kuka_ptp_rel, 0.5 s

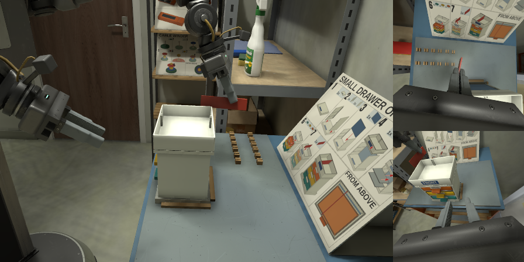R joints 104 23 -119 124 -25 -44 -50, 545 -19 1064, 62 53 -59, 65 -76 0, 30. L joints 106 33 -112 84 -65 -9 -22, 694 316 1065, 46 9 -88, 29 -95 6, 2. Torso joints 792. Base. Camera 925 -363 1332, -39 80 -46, 89 46 4

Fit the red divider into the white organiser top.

R: PTP_REL {A1 0.12, A2 0.06, A3 0.03, A4 0.02, A5 -0.07, A6 0.12, A7 0.08}
L: PTP_REL {A1 8.93, A2 -8.22, A3 -4.04, A4 5.43, A5 -5.71, A6 9.79, A7 15.74}
L: GRIP(0.2)
SET_torso({t1 -0.9})
